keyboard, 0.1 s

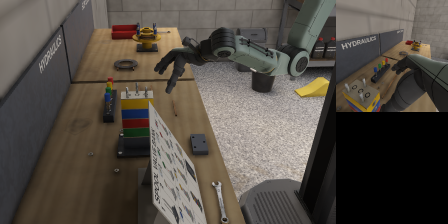R -10 471 1045, -57 82 -5, -24 -11 96, 115, tips 20 -13 147, 31 126 149, 8 125 150, -13 49 79. Base. Camera 733, 0 50 87, 100 -1 0

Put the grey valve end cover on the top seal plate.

> f11
